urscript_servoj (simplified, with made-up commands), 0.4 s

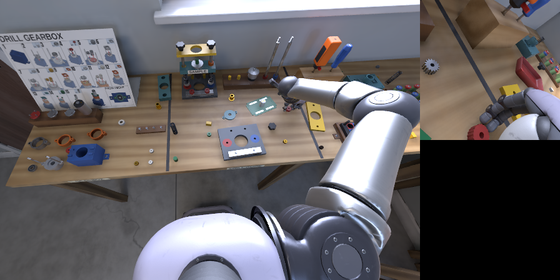R joints 102 50 40 75 69 62 -66, 545 -414 13, 0 0 -100, 25 -97 0, 28, tips 13 18 104, 19 60 105, 5 59 105, -8 33 55. Torso joints 812. Base. Head -6 63. Camera 114 -9 614, 45 -4 -89, -10 -99 0
servoj([1.7813, 0.8646, 0.7022, 1.3132, 1.1957, 1.0846, -1.1477])
rq_move(165)
set_thumb([0.013, 0.018, 0.104])
set_index([0.019, 0.060, 0.105])
set_middle([0.005, 0.059, 0.105])
set_ring([-0.008, 0.033, 0.055])
set_torso([0.812])
set_base([0.000, 0.000, 0.0000])
set_head([-0.1004, 1.0984])

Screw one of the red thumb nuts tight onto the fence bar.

rq_move(206)
set_thumb([0.013, 0.025, 0.105])
set_index([0.019, 0.053, 0.105])
set_middle([0.005, 0.051, 0.105])
set_ring([-0.008, 0.033, 0.056])
set_base([0.000, 0.000, 0.0001])
set_head([-0.0988, 1.0956])
